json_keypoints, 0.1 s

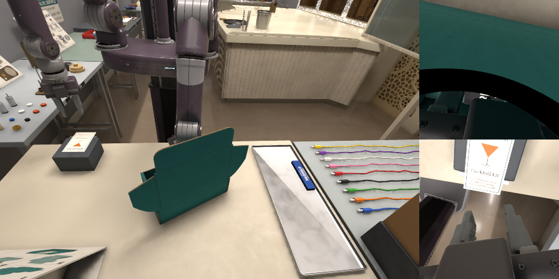R 316 -262 174, -1 0 -100, 50 -86 0, 42. L 483 195 38, 0 0 -100, 58 -81 0, 59. Base. Camera 895 264 581, -77 -2 -64, -7 100 6
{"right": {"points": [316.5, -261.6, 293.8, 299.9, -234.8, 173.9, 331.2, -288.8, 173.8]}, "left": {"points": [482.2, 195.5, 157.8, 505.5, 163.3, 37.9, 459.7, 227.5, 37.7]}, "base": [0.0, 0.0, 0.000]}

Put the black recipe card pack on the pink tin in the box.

{"right": {"points": [316.7, -261.6, 293.8, 300.0, -234.8, 173.9, 331.3, -288.8, 173.7]}, "left": {"points": [481.6, 196.2, 156.9, 509.2, 157.9, 37.0, 454.7, 234.4, 36.8]}, "base": [0.0, -0.2, 0.000]}
